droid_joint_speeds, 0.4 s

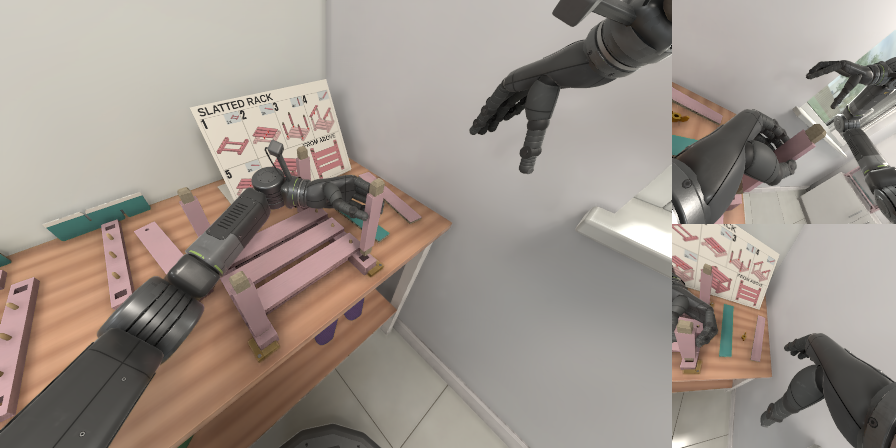R joints 128 68 -78 109 -92 95 -140, 467 -328 1088, 0 0 -100, 100 0 0, 96, tips 15 -12 123, 21 106 124, 4 106 125, -13 107 122, -28 104 102. L joints 71 0 -48 50 131 -77 5, 491 -146 954, -86 -50 -1, -50 86 -6, 24, tips 15 -27 124, 21 -67 125, 4 -66 125, -13 -65 122, -28 -64 109. Torso joints 179. Base. Camera 165 -17 1262, 69 -14 -71, -17 -99 3

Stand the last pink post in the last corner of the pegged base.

[0.00, 0.00, 0.00, 0.00, 0.00, 0.00, 0.00, 0.00, 0.000, 0.000, 0.000, 0.000, 0.000, 0.000, 0.000, 0.000, 0.000, 0.000, 0.000, 0.000, 0.000, 0.000, 0.000, -0.02, 0.01, 0.00, 0.01, -0.01, 0.02, 0.01, 0.90, -0.003, 0.002, -0.002, 0.000, 0.000, 0.000, 0.000, 0.000, 0.000, 0.002, 0.004, -0.003, 0.000, 0.000, 0.000, 0.000, 0.000, 0.000, 0.000]
